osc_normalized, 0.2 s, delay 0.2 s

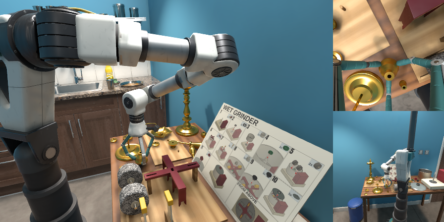R 295 -195 18, 0 0 -100, -94 35 0, 48, tips 0 -29 178, 27 16 179, -26 16 179. Base. Camera -297 -559 509, 87 34 -35, 34 -94 -5

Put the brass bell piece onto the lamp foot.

[0.001, 0.000, 0.045, 0.000, 0.000, 0.000, 0.62, 0.000, 0.000, 0.000, 0.000, 0.000, 0.000, 0.000, 0.000, 0.000, 0.000, 0.000, 0.000]
